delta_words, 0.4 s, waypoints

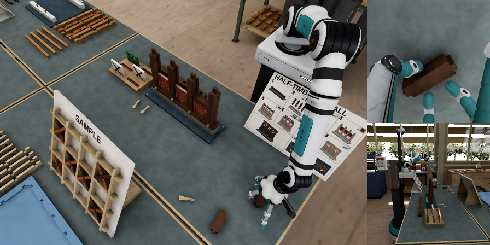R 305 981 349, -18 98 11, -85 -21 49, 51, tips 0 -28 146, 116 -38 126, 21 30 147, -21 29 147, -115 -38 127. Base. Camera 1007, -1 81 59, 100 1 0

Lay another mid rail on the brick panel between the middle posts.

R down 6 ccw 1 close 3t500503500i500500500m498497500r502497500l500500500 B500500500
